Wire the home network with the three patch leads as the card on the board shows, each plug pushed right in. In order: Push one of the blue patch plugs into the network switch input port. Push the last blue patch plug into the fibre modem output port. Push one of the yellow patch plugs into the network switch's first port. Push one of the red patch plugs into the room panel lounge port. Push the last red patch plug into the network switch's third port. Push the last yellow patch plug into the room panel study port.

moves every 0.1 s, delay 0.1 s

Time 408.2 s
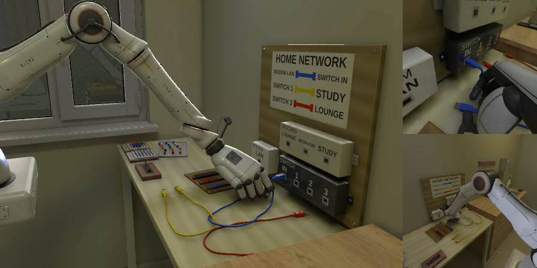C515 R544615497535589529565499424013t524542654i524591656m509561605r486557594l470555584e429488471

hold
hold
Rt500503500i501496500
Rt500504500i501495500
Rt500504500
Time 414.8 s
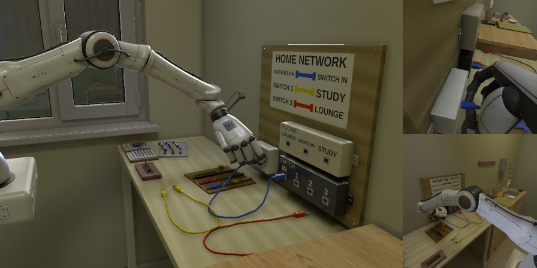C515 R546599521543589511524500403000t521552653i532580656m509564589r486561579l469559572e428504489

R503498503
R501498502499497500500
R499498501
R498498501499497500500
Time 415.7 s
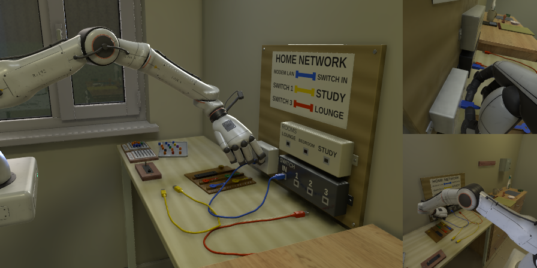C515 R545598520544589511526499403000t522551654i532580657m509564589r486561579l469559572e428502489

Rt500499500i501501500
R498496500t501498500i501501500
R494492498i501501499
R489486496500499500500t500497500i500502499m500500501r500500501l500500501
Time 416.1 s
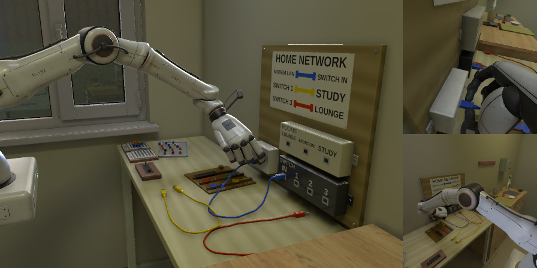C515 R545598521543589511527499404003t522549654i533583658m509564589r486561579l469559572e427501489

R483484493500495501500t501492500i498509499m500499507r500500504l500499502
R480486490500491503500t501494501i494508500m500497510r500499506l501497507
R479490489499487504500i495505500m500498511r500497510l501498504
R479494489499484504500t501499501i496501500m500500508l501498507
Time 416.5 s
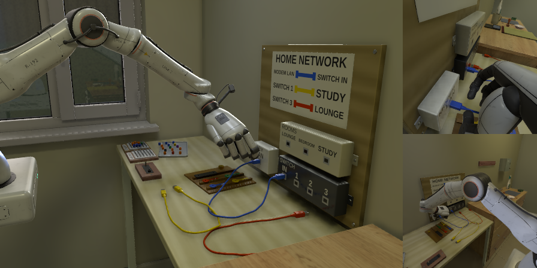C515 R537592518540590515536499407012t523543654i529591657m509561598r486560585l469557577e422490485

R481498490500483503500t501500500i497500500m500501505r500500503l501499506
R483500491501482503500m500500503r500500503l501499505
R483502491500482504500
R483502491500483503500l500500501
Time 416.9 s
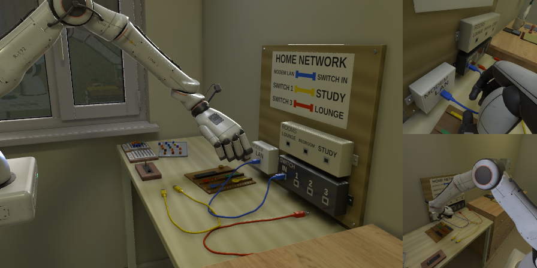C515 R529592515531592524560501420013t524542655i525591657m509562605r486558592l470555584e416477477

R484503492501483503500r500499501l500500501
R484503492501482503500r500499501
R484504492501482503500
R485504491501482502500
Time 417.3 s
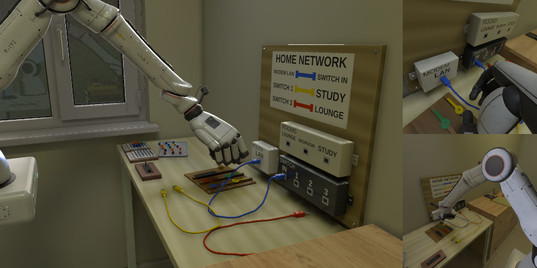C515 R522594512520593531579504439013t524542655i525591657m509561605r486557594l470555585e411470470

R485505492501482502500
R484505492501483502500
R484505492502483502500
R483505492502482501500
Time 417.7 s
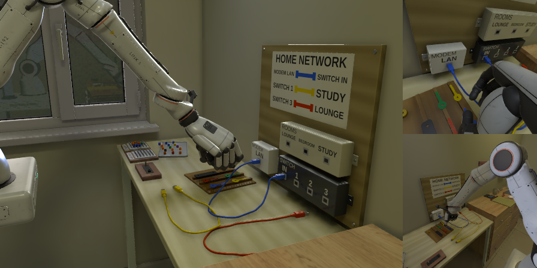C515 R514597510508593535592507462013t524542655i525591657m509561605r486557594l470555585e409466464

R483506492502482501500
R483507492502483501500
R484507492502483500500
R483507492503482500500
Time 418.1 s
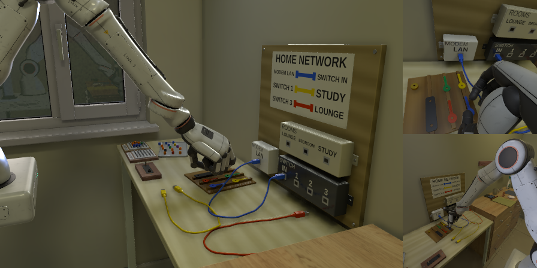C515 R507599507497592538599508488013t524542655i525591657m509561605r486557594l470555585e409464458

R483507492503482500500
R482508492503482500500
R482508492503483499500
R482508492503483499500
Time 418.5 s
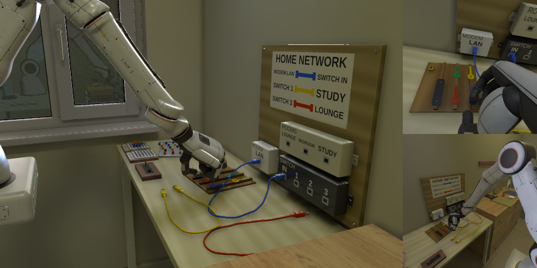C515 R499603504487591539598507516013t524542655i525591657m509561605r486557594l470555585e411465454

R483507493503483499500
R482508493504482499500
R482508492504483499500
R484507492504484499500
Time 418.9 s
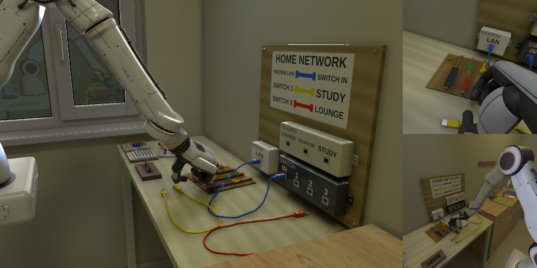C515 R491607501479590538591503542013t524542655i525591657m509561605r486557594l470555585e415467449

R486506494503486499500
R489505496502489499500
R494502498502494500500
hold
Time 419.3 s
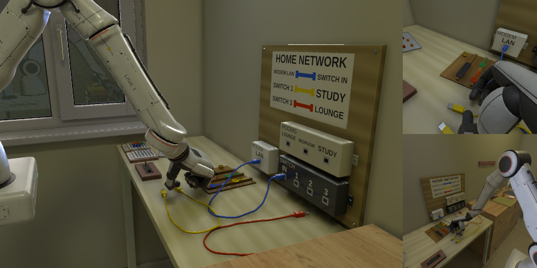C515 R485609498474589536581500558013t524542655i525591657m509561605r486557594l470555585e419470446

R499499499
hold
R500500500500499500500
R500505503500495500500
R500510505500491500500
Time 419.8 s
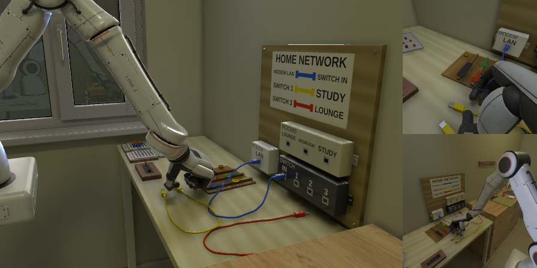C515 R485609498473589537580500560013t524542655i525591657m509561605r486557594l470555585e420471446

R500513504500492500500
R500511502500496500500
R497507503
R495502505500500499500
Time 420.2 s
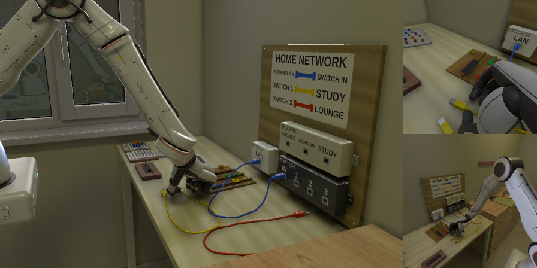C515 R485614500469589533574500568013t524542655i525591657m509561605r486557594l470555585e425476447

R494500507
R494500506
R496501504500500500500
R498502501
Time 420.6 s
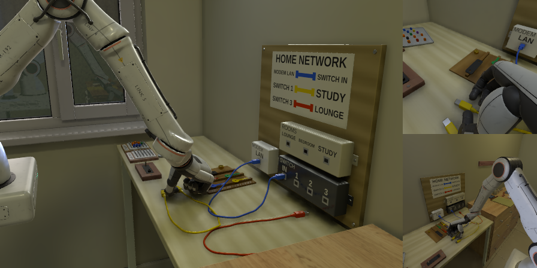C515 R483616502470589533574500568013t524542655i525591657m509561605r486557594l470555585e424475448

hold
hold
R499501499i499500500
R499502499
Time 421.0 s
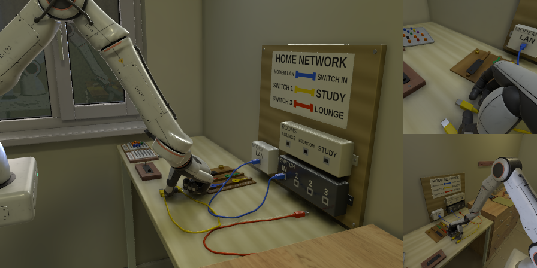C515 R483616503470589533574500568012t524542655i525591656m509561605r486557594l470555585e425476449

hold
R499502500t500499500
hold
hold
Rt500502501i500498501
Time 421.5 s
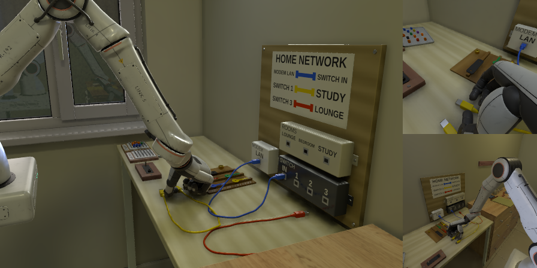C515 R483616503470589533574500568013t525542654i525590656m509561605r486557594l470555585e425476449

Rt499505501i500496501
R499501499
Rt499504500i500496500
Ri500495500
Rt499502500
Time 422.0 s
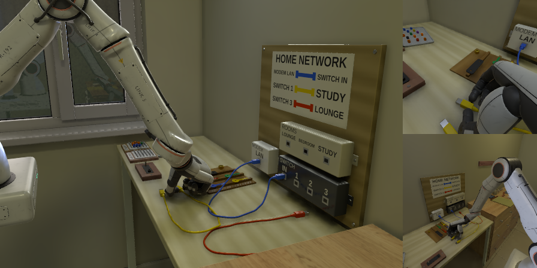C515 R483616503470589533574500568006t525546655i525587656m509561605r486557594l470555585e425476449

Rt499503500i500496500
Rt499503500i500496500
Rt499500500i500499500
Rt500504498i501496498m500500497r500500497l501501498
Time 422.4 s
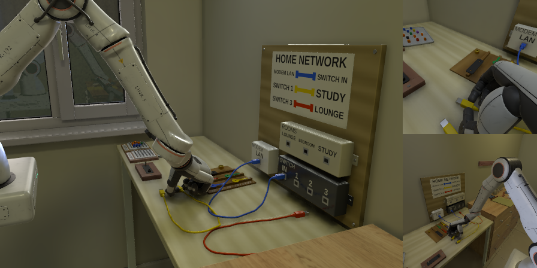C515 R483616503470589533574500568002t525548654i526582656m509561605r486557594l470555585e425476449

Rt500507497i501493496m500499495r500500496l501501496
Rt501509496i502491495r500500496
Rt501509497i502491496m500500495r500500496l501501496
Rm500500495r500500496l501501497
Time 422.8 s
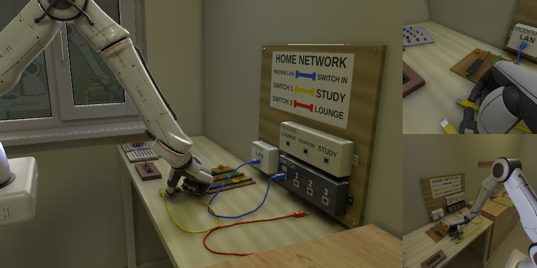C515 R483616503469589533574500568000t525550653i526581655m509561601r486557590l470556581e425476449

Rm500500496r500501496l500501497
Rm500500496r500501496l500500497
Rm500500496r499501496l500501497
R499499500t501511496i501490495m500501496r499501496l500501497
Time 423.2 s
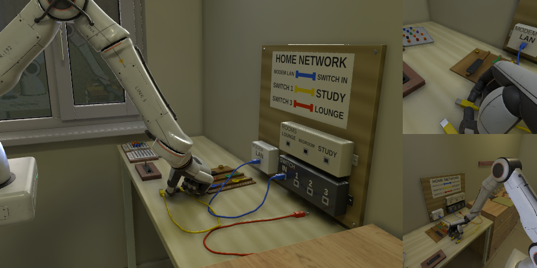C515 R483616503469589533574500568000t525550653i527581656m509561595r486558585l470557577e425476449

R499493500t501515494i502486493l500501497
R500486500t501513494i502487493m500502498r500502498l500501497
R504480497500504500500t501509496i502490495m500502498r500502498
R509477494499508501500t501507498i501493497m500502498
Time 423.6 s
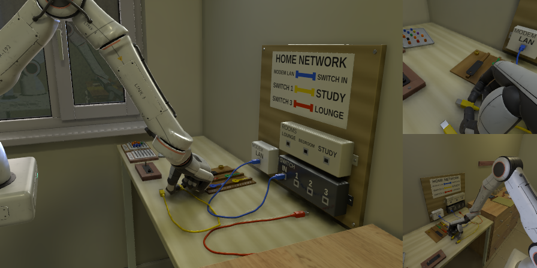C515 R483614503470589533574500568000t524550654i526581656m509562591r486559581l469559573e423474448

R514479491498512501500i501492496r499502499
R518484489498515501500t502509496i502490495
R521488488498518501500t502511495i502488494
R521491488498518501500t502513494i502487493
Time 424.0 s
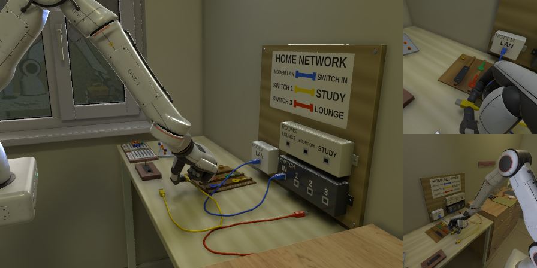C515 R489605500474589537584502554001t524550654i526581656m509564589r485561579l469559572e417469447

R521492487498518501500t502515494i503486493
R521493487498518501500t502516493i503484492
R522493487498519501500i503484491
R522494488498519501500
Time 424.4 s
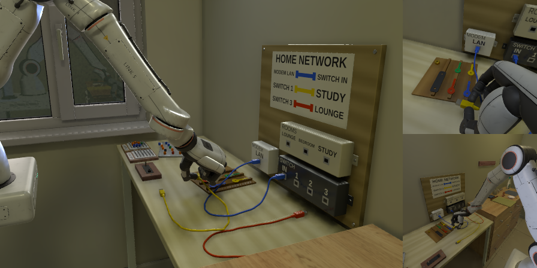C515 R499602494483590541596505529001t524550654i526581657m509564589r485561579l469559572e414466447

R522495488498519500500
R522495487498519500500
R521496487498518500500
R522495487498518500500
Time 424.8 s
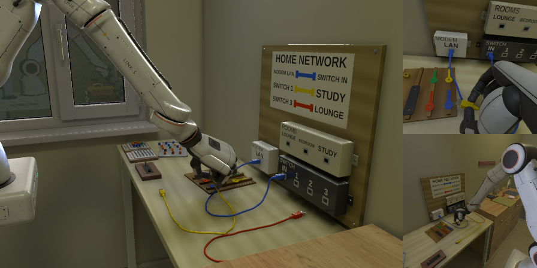C515 R510600489493590543600507500001t524550654i526581657m509564589r485561579l469559572e413465448

R522495488498519500500
R522495488498519500500
R522496488498519500500
R523496488499519500500
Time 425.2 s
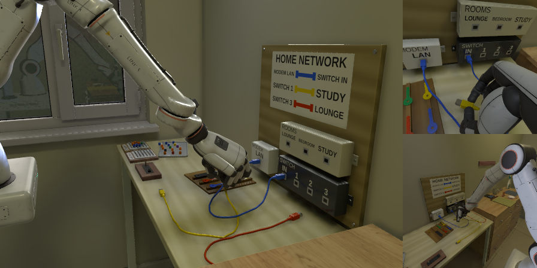C515 R520599483504591542596508472001t524550654i526581657m509564589r485561579l469559572e413466450

R523496488499518500500
R524495488499518499500
R523496489499519499500
R523497489499519499500
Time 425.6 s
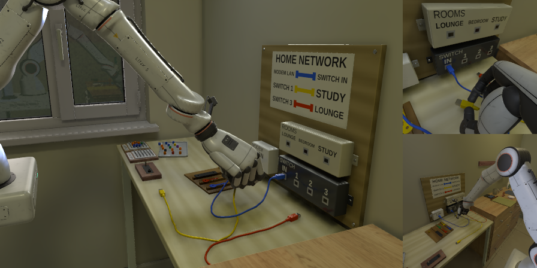C515 R531597478516591539584508447001t524550654i526581657m509564589r485561579l469559572e416468452

R523498490499519499500
R524500491499519499500
R524501493499519498500
R524501494499518498500
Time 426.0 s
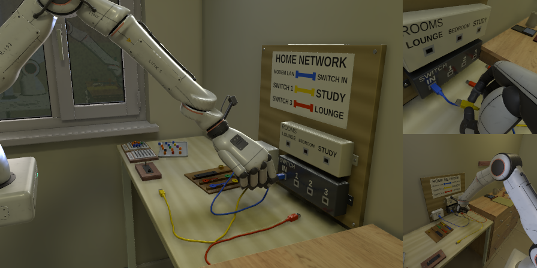C515 R542597473527591533566508425001t524550654i526581657m509564589r485561579l469559572e421473455

R524502496499517498500
R522503496499516498500
R517503498500514498500
R512501499500510498500
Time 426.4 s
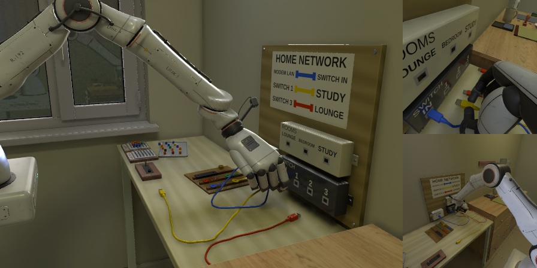C515 R552598470536590524544506411001t524550654i526581657m509564589r485561579l469559572e428482460

R506500500t503516493
hold
Rt503512495i502488493r500500499
Rt503507497i502492495m500500499
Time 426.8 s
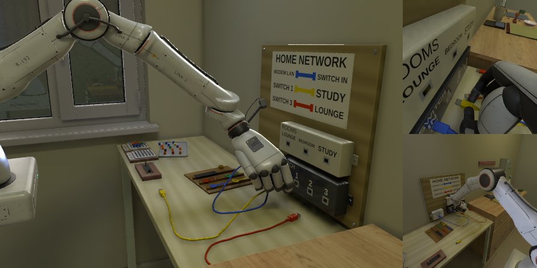C515 R556599470539590521536506407001t524550654i526581657m509564589r485561579l469559572e431486462

Ri501493496
Rt502507497
R502498500m500500501
R506497501
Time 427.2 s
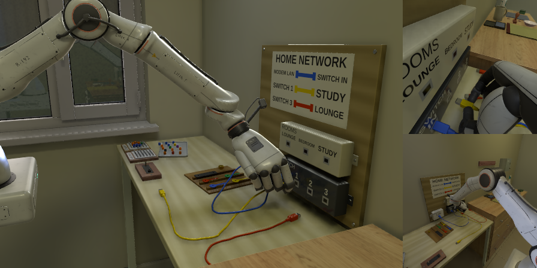C515 R556599470539590521536506407001t526550654i526581656m509564588r486561579l469559572e431486462

R508497502
R507498502
R505498501
R503499501
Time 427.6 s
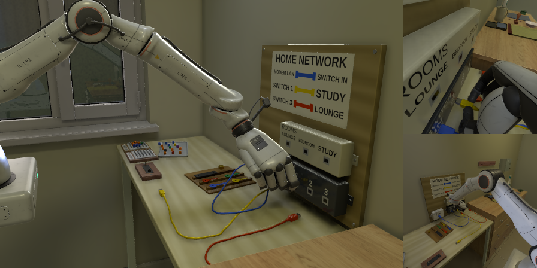C515 R559598471539590521536506407001t526550654i526581656m509564589r486561579l469559572e432488462

R503498501
R503499501
R503499501i502492496
Rt501509497i502490495
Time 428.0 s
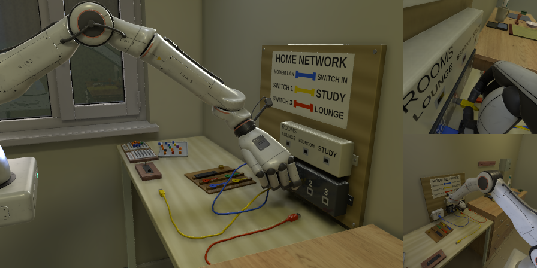C515 R561598471539590521536506407001t526550654i526581656m509564589r486561579l469559572e433490462

Rt502511496i502488494
R502498501500500500500t502513495i502487493
Rt503514494i503485492
Rt503516493i503484491
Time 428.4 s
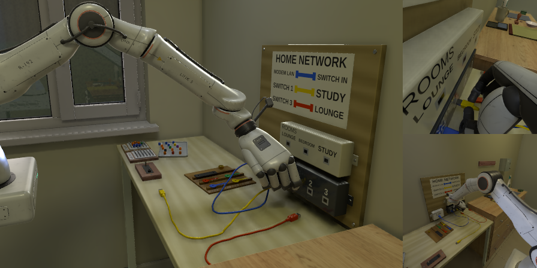C515 R561598471539590521536506407001t525550654i526581656m509564589r486561579l469559572e434490462

R501499501
R499499500
R497498499
R494498498
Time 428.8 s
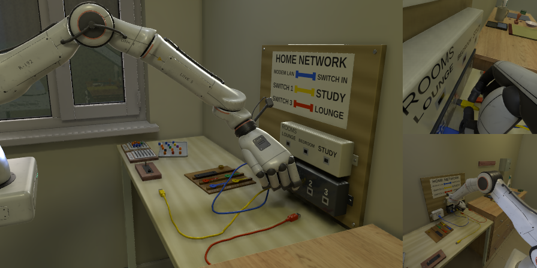C515 R561598471539590521536506407001t525550654i526581656m509564589r486561579l469559572e433490462

R493499498t502512495i503487493
R495499498t501508497i502491496m500500499r500501499
Rt501506498i502493497
Ri501492496
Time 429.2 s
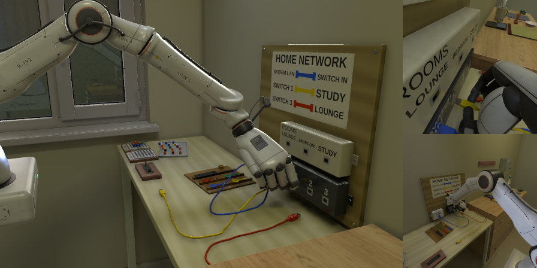C515 R559598471539590521536506407001t526550654i526581656m509564589r486561579l469559572e432488462

hold
hold
R499498501
R500497502
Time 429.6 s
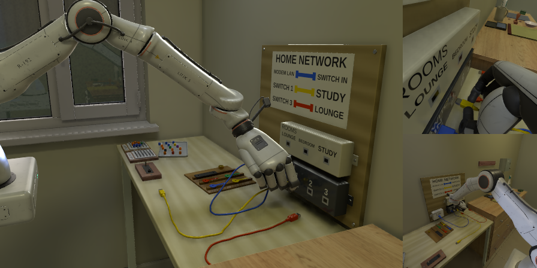C515 R559598471539590521536506407001t526550654i526581656m509564588r486562579l469559572e432488462

R501497502
R501498501
R502499501
R502499501
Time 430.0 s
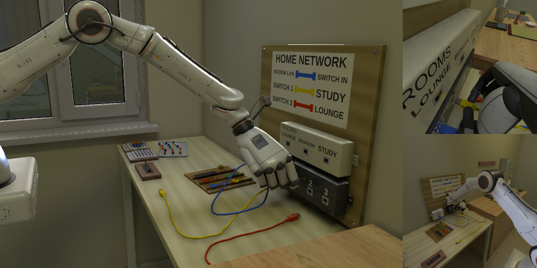C515 R559597471539590521536506407001t526550654i526581656m509564588r486562579l469559572e432488462

R502499501
R502499501
R502499501
hold
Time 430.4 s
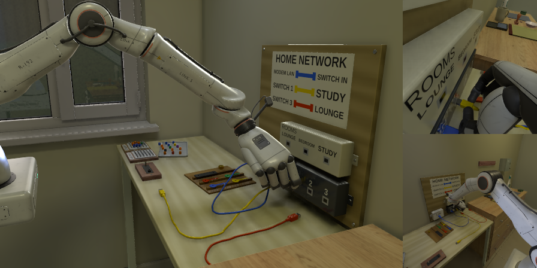C515 R561598472539590521536506407001t526550654i526581656m509564588r486562579l469559572e433490462

Rt501508497m500500501r500499500
Rt502509496i502490495
Rt502511495i502488493
Rt502513494i502486492
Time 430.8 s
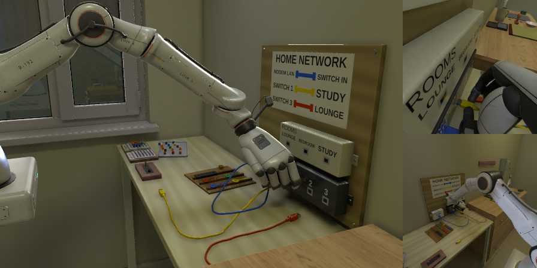C515 R561598472539590521536506407001t525550654i526581656m509564589r486561579l469559572e433490462

R502499501500501500500t502515493i503485491
R503499501500503500500t502516493i503484491
R505499502500503499500
R506498503500502499500
